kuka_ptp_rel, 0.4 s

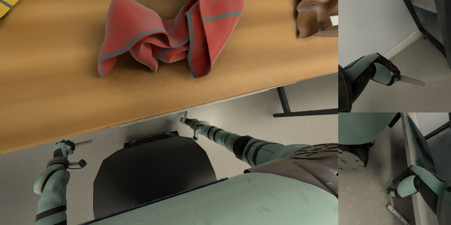R joints 21 22 -42 42 3 9 -7, 275 -246 110, 2 -19 -98, 65 75 -14, 3, tips 15 28 104, 14 50 105, 5 38 53. L joints -19 11 5 113 9 -35 34, 289 355 336, 0 0 -100, -94 -34 0, 2, tips 13 -33 103, 17 -45 104, 3 -51 106. Torso joints 6. Base. Head -15 55. Camera 307 -19 1011, 5 -15 -99, -22 -97 13

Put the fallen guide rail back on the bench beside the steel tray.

R: PTP_REL {A1 3.87, A2 2.61, A3 -8.36, A4 -1.81, A5 -1.21, A6 2.38, A7 2.67}
R: GRIP(0.0)
R: SET_thumb({thumb_x -1.9, thumb_y 0.1, thumb_z -0.2})
L: GRIP(0.0)
